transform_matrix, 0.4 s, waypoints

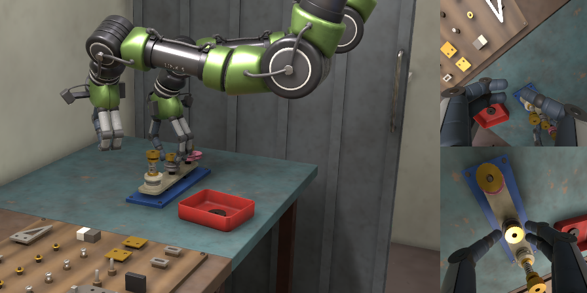R 569 -30 77, -17 5 -98, -95 26 18, 38, tips 0 -28 145, 12 27 147, -12 26 146. L 600 199 154, 0 0 -100, 73 -68 0, 19, tips 0 19 130, 12 -17 130, -12 -17 131. Base. Camera -99 1277 560, 37 -88 -30, -92 -39 2
right matrix: -0.269 -0.947 -0.174 0.569 -0.963 0.264 0.049 -0.030 0.000 0.181 -0.984 0.077; gripper: 0.038; thumb: 0.000 -0.028 0.145; index: 0.012 0.027 0.147; middle: -0.012 0.026 0.146
left matrix: 0.679 0.734 0.000 0.600 0.734 -0.679 0.002 0.199 0.001 -0.001 -1.000 0.154; gripper: 0.019; thumb: 0.000 0.019 0.130; index: 0.012 -0.017 0.130; middle: -0.012 -0.017 0.131
base: 0.000 0.000 0.000

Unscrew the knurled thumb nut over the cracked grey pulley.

right matrix: -0.979 -0.203 -0.036 0.569 -0.206 0.964 0.167 -0.032 0.001 0.171 -0.985 0.077
left matrix: 0.683 0.731 0.001 0.600 0.731 -0.683 0.000 0.200 0.000 0.001 -1.000 0.153; middle: -0.012 -0.017 0.130
base: 0.000 0.000 -0.001
